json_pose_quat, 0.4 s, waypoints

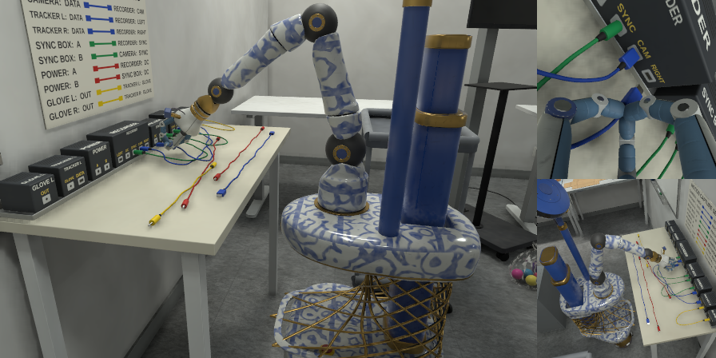R 609 -20 839, 74 -1 -67, 29 -89 34, 1, tips 0 -11 132, 4 2 131, -8 6 133. Base. Camera 74 1070 1156, 18 -92 -35, -98 -19 1
{"arm": {"position": [0.609, -0.020, 0.839], "rotation": [0.097, 0.890, 0.208, 0.394], "gripper": 0.001, "thumb": [0.000, -0.011, 0.132], "index": [0.004, 0.002, 0.131], "middle": [-0.008, 0.006, 0.133]}, "base": [0.000, 0.000, 0.000]}

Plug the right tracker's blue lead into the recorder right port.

{"arm": {"position": [0.632, -0.022, 0.835], "rotation": [0.095, 0.878, 0.220, 0.414], "gripper": 0.000, "thumb": [0.000, -0.006, 0.129], "index": [0.000, 0.000, 0.128], "middle": [-0.001, 0.001, 0.128]}}
